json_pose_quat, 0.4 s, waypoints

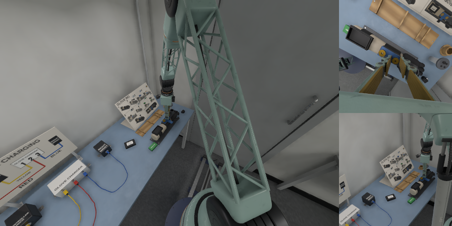R 756 30 143, 0 0 -100, 92 -38 0, 33. Base. Head -14 44. Camera 60 190 857, 70 -18 -69, -25 -97 0
{"arm": {"position": [0.756, 0.030, 0.143], "rotation": [0.001, 0.831, 0.556, 0.001], "gripper": 0.033}, "base": [0.000, 0.000, 0.000], "head": [-0.252, 0.764]}

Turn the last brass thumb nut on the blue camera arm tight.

{"arm": {"position": [0.756, 0.029, 0.143], "rotation": [0.001, 0.609, 0.793, 0.001]}}
